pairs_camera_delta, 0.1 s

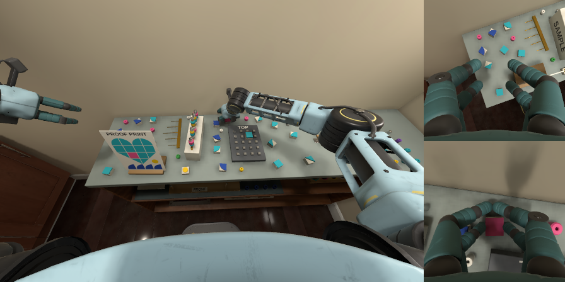R 75 -127 734, -10 7 99, 98 -16 11, 0, tips 19 -10 127, 19 6 126, -19 20 130, -19 -20 131. L -422 -82 423, 16 5 99, 95 25 -16, 36, tips 19 26 131, 19 -26 131, -19 -26 131, -19 26 131. Base. Head -3 56. Camera 572, 0 -55 -83

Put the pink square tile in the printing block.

R: position x=+1 y=-11 z=-18 grip=+25 thumb thumb_x=+0 thumb_y=-11 thumb_z=+4 index index_x=+0 index_y=+15 index_z=+5 middle middle_x=+0 middle_y=+1 middle_z=+1 ring ring_x=+0 ring_y=-1 ring_z=+1 | L: position x=+0 y=+0 z=+0 grip=+1 thumb thumb_x=+0 thumb_y=+0 thumb_z=+0 index index_x=+0 index_y=+0 index_z=+0 middle middle_x=+0 middle_y=+0 middle_z=+0 ring ring_x=+0 ring_y=+0 ring_z=+0 | base forward=+0 left=+0 turn_left=+0.0
